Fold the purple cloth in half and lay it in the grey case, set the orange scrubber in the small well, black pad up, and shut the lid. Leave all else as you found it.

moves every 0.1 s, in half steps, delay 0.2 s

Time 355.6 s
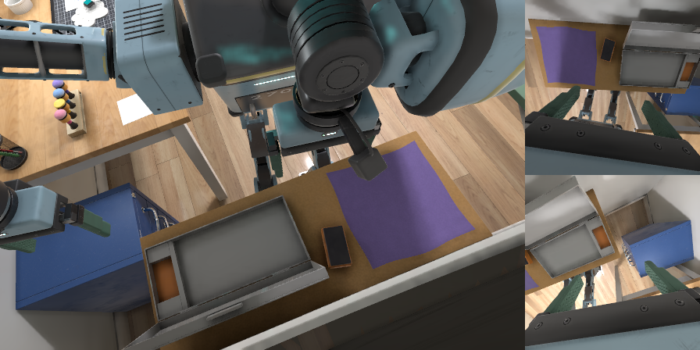C564 R408604277500600501402500482110e364561340 L506598302500600500402500481110e579558318

hold
B495501499
B482502496
B467503493
B455505490
B450506489
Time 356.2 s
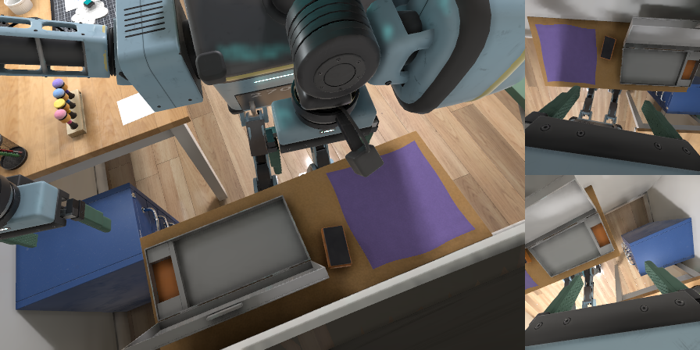C564 R407605282500600501402500483110e364561344 L505599305500600500402500482110e579558321

B452505490
B463504492
B479502495
hold
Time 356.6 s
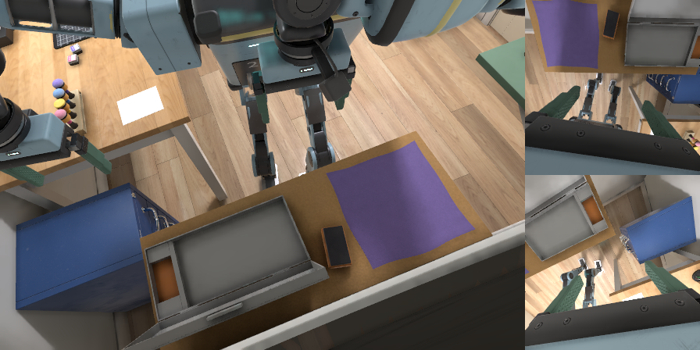C564 R402604307500600500401500486110e361561368 L501598328500600499401500485110e575558338

hold
hold
hold
hold
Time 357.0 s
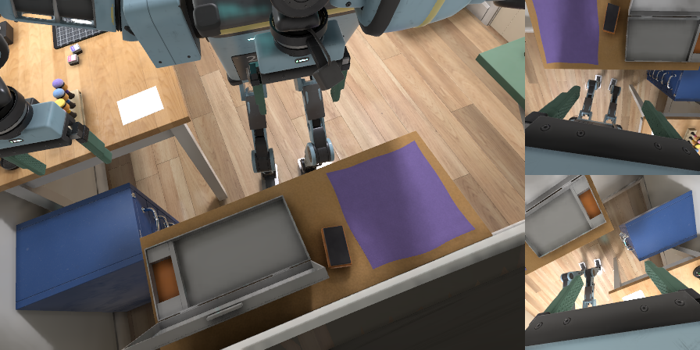C564 R401605310500600501401500486110e360561375 L500599329500600500401500485110e574558343

hold
hold
hold
R499500502
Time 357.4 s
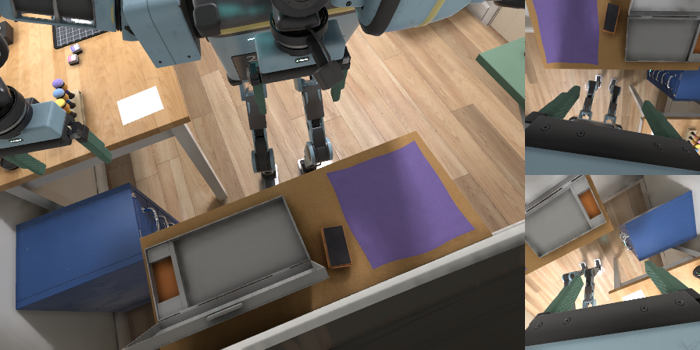C564 R401604310500600501401500486110e360561374 L500598330500600500401500485110e574558343

R495502502500504500500
R489506504499508497500
R486510507499510497500
R481514509498514495500e485522518
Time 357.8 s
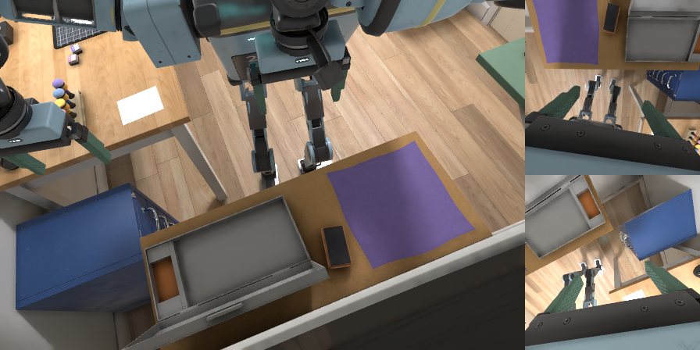C564 R400605310500600500401500488110e360562375 L500598330500600500401500485110e574558343

R481518509498516495500e482526520
R480524511499518493500e479538517
R482528511499520493500e479542517
R486534511500522491500e480548515
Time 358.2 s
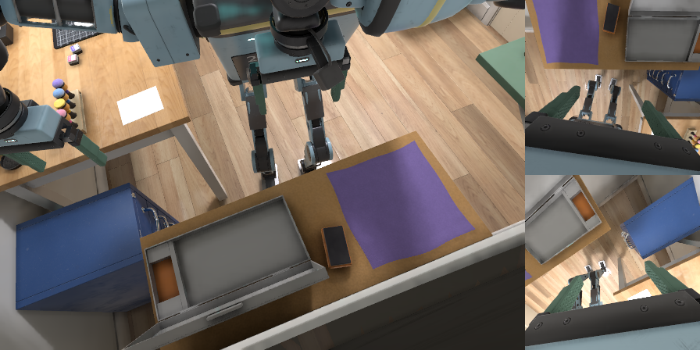C564 R397608312504600499400504499110e357567378 L500598330500600500401500485110e574558343

R493536510500522489500e480556511
R501540507500520489500e482562505
R512542503500518489500
R522542501500516489500e490570489
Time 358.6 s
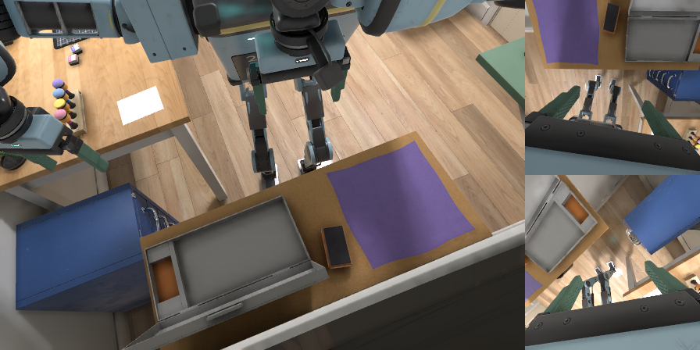C564 R394616315511599497402511515110e352578381 L500598330500600500401500485110e574557343

R532540497500514489500e493572481
R542538495500510489500e501564474
R552534493500508489500e506560468 Le500500500
R559528492500506491500e510556458
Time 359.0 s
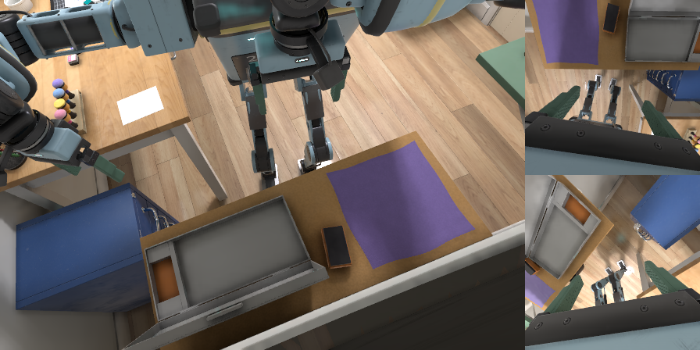C564 R400625315519598496405519526110e350593379 L500598330500600500401500485110e574558343

R564520490499504493500e514550454
R566516490498502495500e521540448
R566512490497500497500e524530447
R565506492e523522449
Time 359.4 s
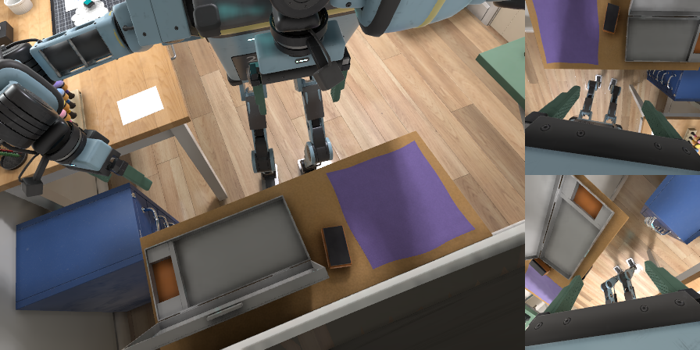C564 R413630312525597494408525530110e352605371 L500598330500600500401500485110e574558343

R562502495496498498500e524516452
R557500495494498499500e524510456
R551498499496496500500e523506460
R542496499496496500500e519502467
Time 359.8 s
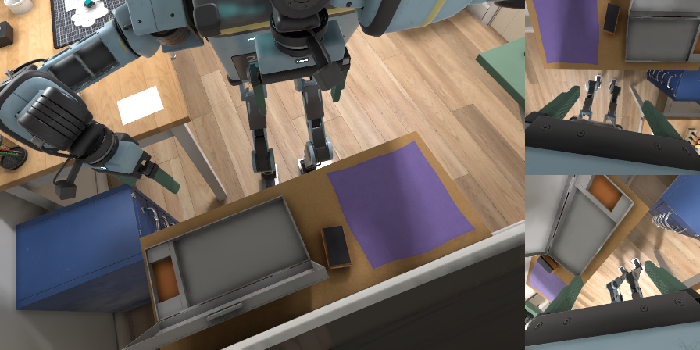C564 R427632311525596492408527529110e357611359 L500598330500600500401500485110e574557343

R533496500497498501500e517500473
R526498501497500501500e514498478
R518498499497498501500e508498486
R509498500
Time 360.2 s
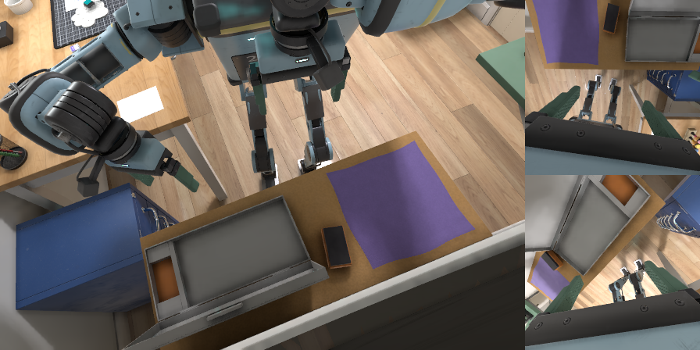C564 R436631311525596490407527526110e361612351 L500598330500600500401500485110e574557343

hold
hold
hold
R516504499500506500496 L513506499500490500496
R534508498501510503490 L529514498500480500490
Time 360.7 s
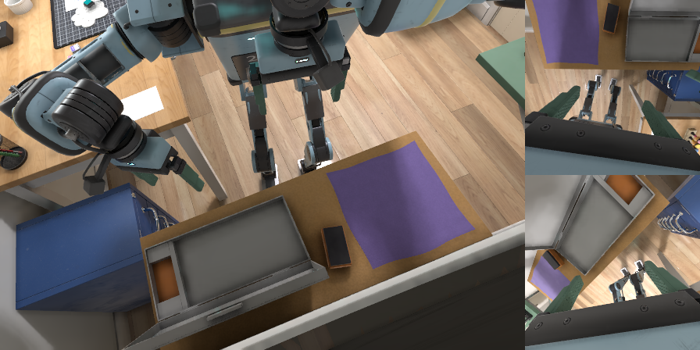C564 R437631311524596489407526525110e363611349 L500598330500600500401500485110e574557343

R552510497503514503500 L546522495500472500500
R563512496505518502494 L555526494500468500494
R566512495505520502500e552498444 L557526495500466500500
R566512495505520504494e550486448 L555526494500464500494
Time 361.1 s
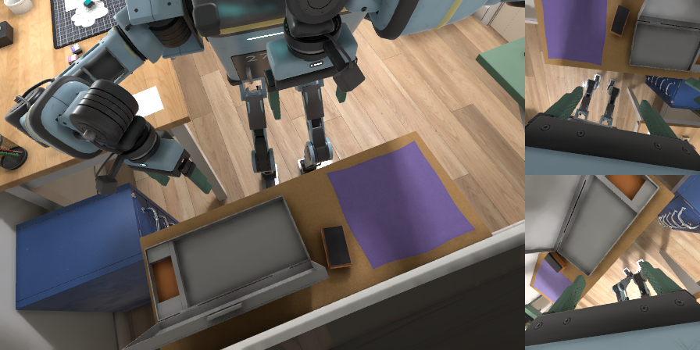C564 R444632310523597489408525532100e368613343 L505601329500600500404500472100e580559344

R565512497505520504500e550480452 L557526495500464500500
R565512497503518503493e553484456 L557524495500464500493
R566512495504518502500e558486458 L557526495500462500500
R566512495505520502494e558480460 L555526494500464500494
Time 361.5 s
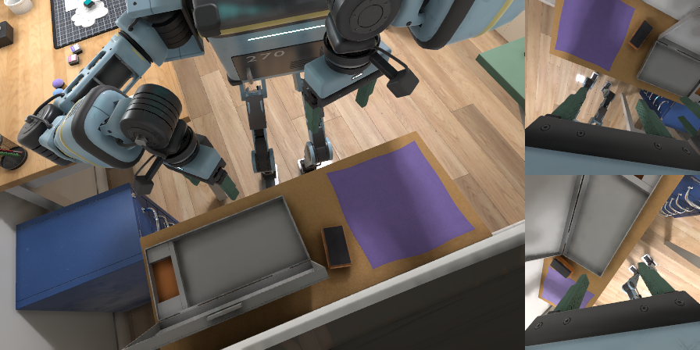C564 R458635309518598490414521546088e380612331 L518607328500600500415500448088e592561348

R565512497505520504500e559482463 L555526494500464500500
R565512497503518503494 L557526495500464500494
R565512497504518502500 L557526495500464500500
R565514497505520502494e567492473 L557528495501464498494e541514530
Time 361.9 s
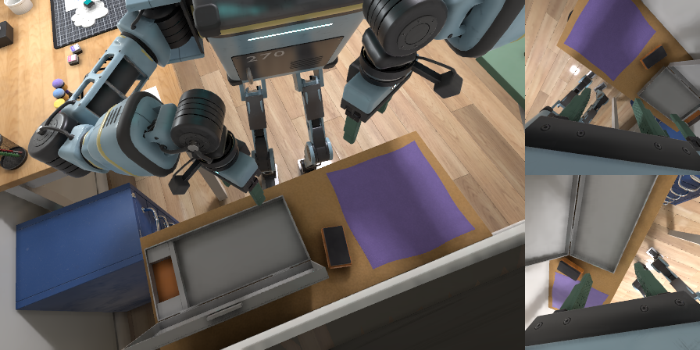C564 R473638308514599491421516559075e393608322 L530613327500600500432500426075e602564353

R565512497505520502500e565488477 L555526494500464500500e539512531
R565512497503520503493e568494480 L555526494500466500493e539516531
R567512497503518503500 L557528495500464500500e537522530
R565514497504518502495 L557530495500464500495e536522532
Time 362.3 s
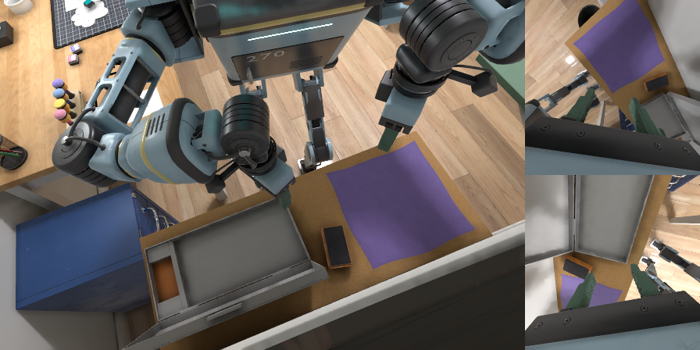C564 R487640307510599492430512571063e407607316 L543619326500600500455500411063e612568359

R566514495505520502500 L557532495500464500500e533520533
R568518496505520504497 L558538493500464500497
R570524496503518503500 L558550493500464500500
R570528496504518502500 L560560494500464500500
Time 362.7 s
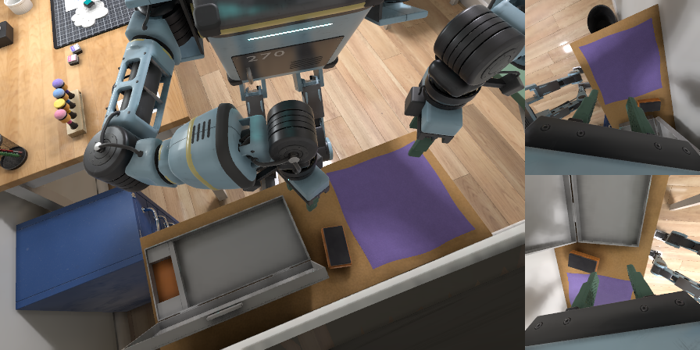C564 R501643306506600494441508580051e423607313 L555625325500600500481500402051e620572366

R568532496504520502500 L559570496500464500500
R570536496504520502500 L559578496500466500500
R567540497503518503500 L557584495500468500500e520536524
R561540497503516503497 L553584494500470500497
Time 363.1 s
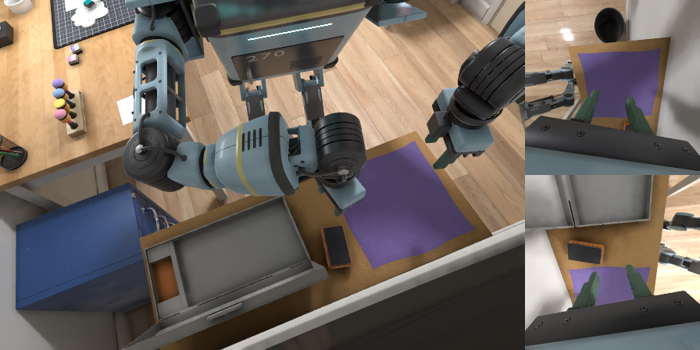C564 R517649305503600497453504588048e439609313 L568638323500600500509500400048e627581373

R547532497504512502497 L542568495498476499500
R534522498502508501500 L528548497498484499500
R518512499 L513526499500492500500
L504510500
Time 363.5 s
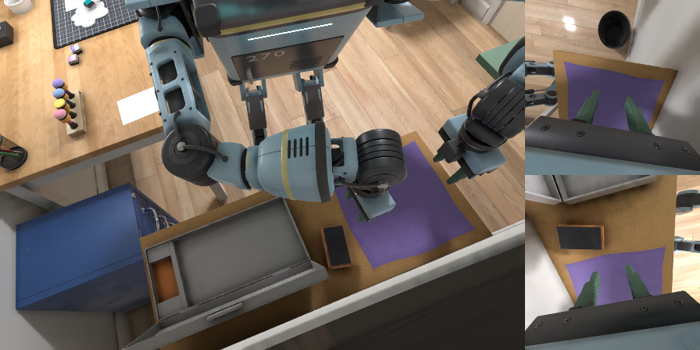C564 R530658304500600500464500593045e454612316 L580656322500600500530500405045e631588378

hold
hold
hold
R500504500 L500502500
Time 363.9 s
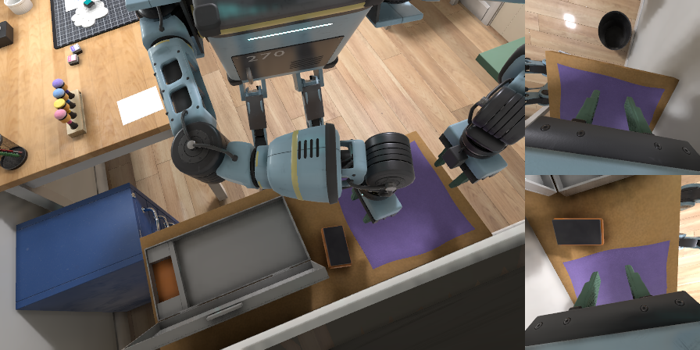C564 R532659304500600500466500594045e456612317 L581659322500600500534500406045e632590378

R499520502500502500500 L500520500
R500540504500504500500 L501540498501502498500
R500554504500504500500 L501552498
R501558503 L501556498498502499500
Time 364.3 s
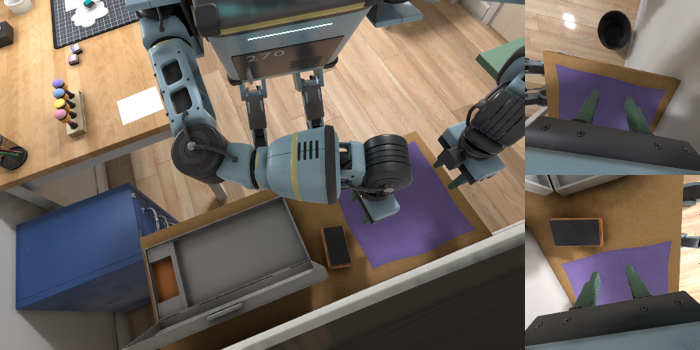C564 R532662304500600500467500594045e456613317 L582662322500600500533500406045e632591378

R499556502500502500500 L502554501
R499544502 L502544501
R500528500 L500526500
R500514500 L500514500
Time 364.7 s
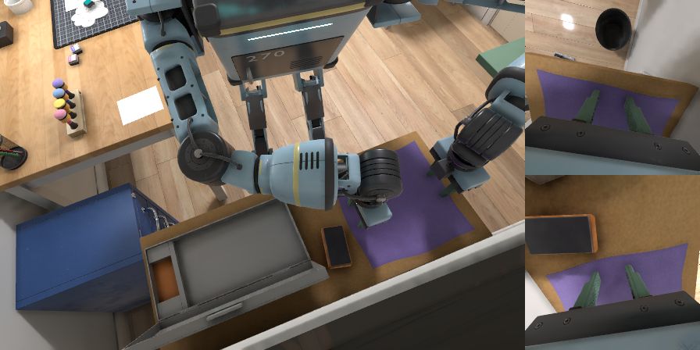C564 R532674305500600500469500595045e456620318 L582674322501600500532500405045e631595376

L500512500
R500510500 L500508500
R500508500 L500506500
R500506500
